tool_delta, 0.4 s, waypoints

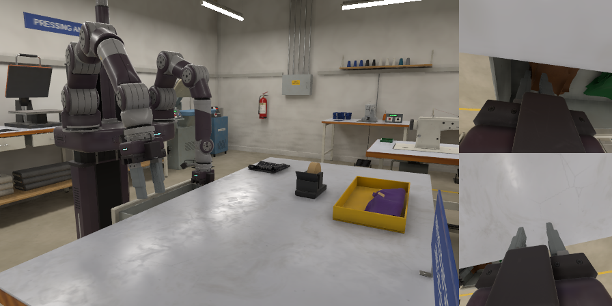R -188 230 731, 16 98 -11, -59 0 -81, 44. L -111 430 1250, -4 100 -5, -52 -7 -85, 21. Base. Camera 1195, 0 19 98, 100 0 0

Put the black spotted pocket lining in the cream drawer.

R500500500 L500520395508500500500 B500500500
